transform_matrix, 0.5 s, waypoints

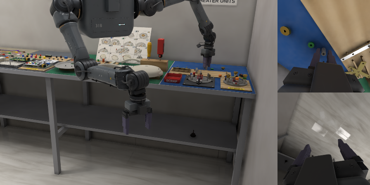R 587 -120 -2, 0 0 -100, 0 -100 0, 94. L 14 795 34, 0 0 -100, 0 -100 0, 26. Base. Camera 1499 -656 531, -81 48 -34, 50 86 2
right matrix: 1.000 0.000 0.000 0.587 0.000 -1.000 0.000 -0.120 0.000 0.000 -1.000 -0.002; gripper: 0.094
left matrix: 1.000 -0.005 -0.002 0.014 -0.005 -1.000 -0.004 0.795 -0.002 0.004 -1.000 0.034; gripper: 0.026
base: 0.000 0.000 0.000

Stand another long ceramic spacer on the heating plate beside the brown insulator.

right matrix: 1.000 0.000 0.000 0.586 0.000 -1.000 0.000 -0.119 0.000 0.000 -1.000 -0.002
left matrix: 1.000 -0.005 -0.015 0.014 -0.005 -1.000 -0.005 0.795 -0.015 0.005 -1.000 0.026; gripper: 0.008
base: 0.001 0.000 0.000
